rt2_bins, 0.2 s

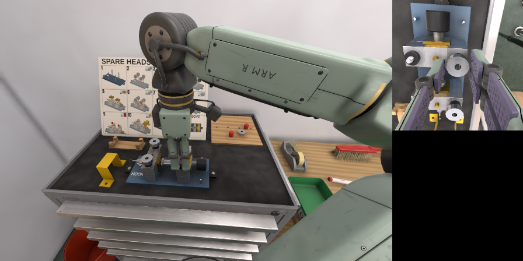R 495 59 1073, 0 0 -100, -100 -5 0, 33. Base. Camera 243 6 1348, 79 5 -61, 7 -100 0

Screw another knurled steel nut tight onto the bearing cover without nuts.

0 128 128 128 128 128 128 163 128 128 128
